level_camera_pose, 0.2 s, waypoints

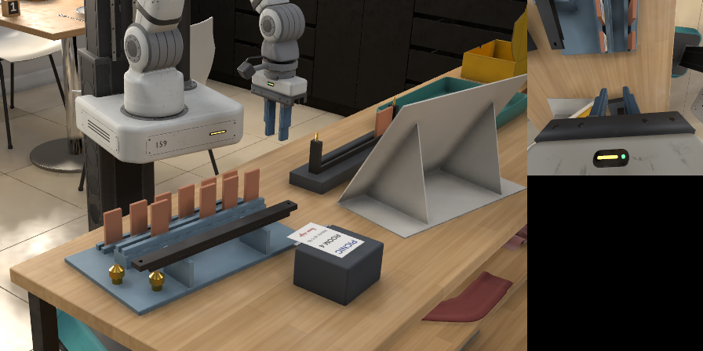R 49 566 1517, 0 100 0, -72 0 70, 27. Base. Camera 732, 2 40 92, 100 -4 0
R512641629500600500428500570027 B500500500

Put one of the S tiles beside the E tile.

R503642618500600500429500571027
